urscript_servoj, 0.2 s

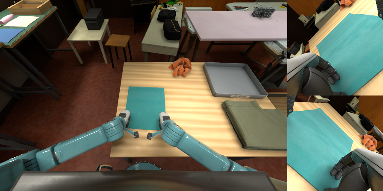R joints 11 23 -53 114 -15 -79 62, 369 -100 737, 0 0 -100, 100 -7 0, 29, tips 15 24 124, 21 68 125, 4 69 125. L joints 23 29 -64 112 -7 -76 66, 382 92 737, 0 0 -100, -100 6 0, 29, tips 15 -25 125, 21 -68 125, 4 -69 125. Torso joints 308. Base. Head 0 55. Camera 139 0 1353, 57 0 -82, 0 -100 0
servoj([0.1999, 0.3990, -0.9240, 1.9855, -0.2673, -1.3803, 1.0740]) # right
rq_move(177) # right
set_thumb([0.015, 0.024, 0.124]) # right
set_index([0.021, 0.068, 0.125]) # right
set_middle([0.004, 0.069, 0.125]) # right
servoj([0.4018, 0.4992, -1.1140, 1.9571, -0.1149, -1.3263, 1.1453]) # left
rq_move(179) # left
set_thumb([0.015, -0.025, 0.125]) # left
set_index([0.021, -0.068, 0.125]) # left
set_middle([0.004, -0.069, 0.125]) # left
set_torso([0.308])
set_base([0.000, 0.000, 0.0000])
set_head([-0.0005, 0.9607])

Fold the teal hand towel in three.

servoj([0.2026, 0.3970, -0.9237, 1.9752, -0.2633, -1.3750, 1.0732]) # right
rq_move(200) # right
set_thumb([0.015, 0.028, 0.124]) # right
set_index([0.021, 0.063, 0.125]) # right
set_middle([0.004, 0.064, 0.125]) # right
servoj([0.4030, 0.4997, -1.1133, 1.9481, -0.1108, -1.3190, 1.1441]) # left
rq_move(204) # left
set_thumb([0.015, -0.031, 0.125]) # left
set_index([0.021, -0.063, 0.125]) # left
set_middle([0.004, -0.064, 0.126]) # left
set_head([-0.0021, 0.9603])
